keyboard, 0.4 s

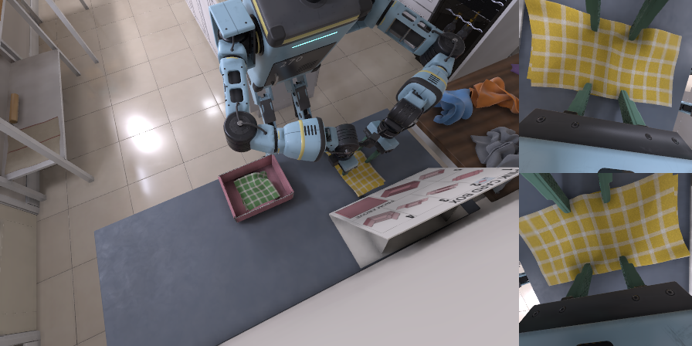R 256 802 425, 19 98 9, 41 1 -91, 50. L 352 802 475, -31 94 -13, -39 0 92, 50. Base. Camera 819, -5 89 45, 100 6 0

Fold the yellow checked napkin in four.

R> a1 f3 L> f2
